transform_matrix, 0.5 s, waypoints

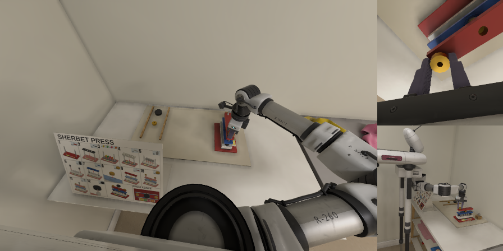R 646 -150 950, 0 0 -100, 92 -39 0, 28. Base. Head 7 50. Camera 246 9 1460, 64 8 -77, 12 -99 0
matrix: 0.386 0.923 0.001 0.646 0.923 -0.386 0.003 -0.150 0.003 0.000 -1.000 0.950; gripper: 0.028
base: 0.000 0.000 0.000
head: 0.122 0.871

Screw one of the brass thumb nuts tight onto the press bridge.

matrix: 1.000 0.019 0.003 0.647 0.019 -1.000 0.013 -0.149 0.003 -0.013 -1.000 0.950; gripper: 0.000
